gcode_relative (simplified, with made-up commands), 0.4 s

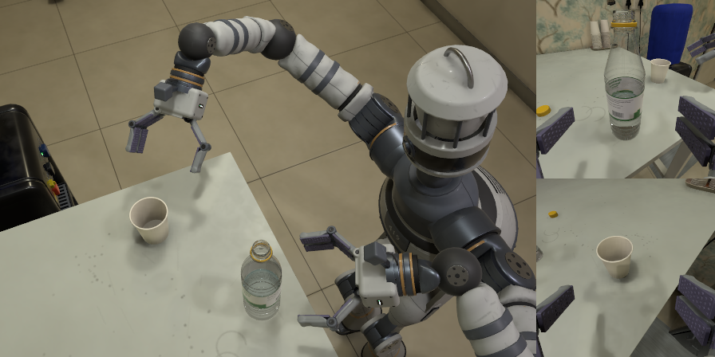R 527 -205 1159, 56 54 -63, 66 -75 -6, 120. L 403 119 1176, 83 -47 -31, -49 -87 0, 120. Camera 592 398 1923, -24 -52 -82, -91 42 1

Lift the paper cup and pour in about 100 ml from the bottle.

T1 G91 G1 X36.7 Y54.4 Z-33.8 A0.0 B0.1 C0.9 S120.0
T2 G91 G1 X38.3 Y-21.1 Z-14.1
